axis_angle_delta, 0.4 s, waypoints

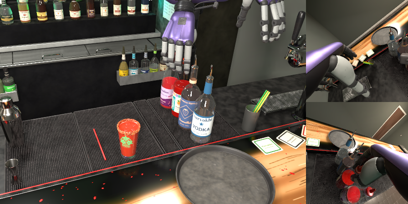R 637 -355 271, 5 6 -100, 80 -59 0, 24, tips 27 53 218, 37 105 220, 7 100 220, -22 96 213, -48 100 191. L 663 -42 427, 0 0 -100, -100 0 0, 168, tips 26 18 216, 37 -182 218, 7 -183 219, -22 -184 213, -49 -181 180. Camera 1722 -982 865, -77 34 -54, 37 93 5

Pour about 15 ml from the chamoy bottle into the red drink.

right position: 0.0 0.1 0.7; rotation: 0.91 0.25 -0.34 0.1; gripper: 0.9; thumb: 0.3 3.1 -0.9; index: -0.1 -1.9 -0.6; middle: 0.1 -0.9 -0.4; ring: 0.0 0.0 0.0; little: 0.0 0.0 0.0
left position: -0.1 0.0 0.0
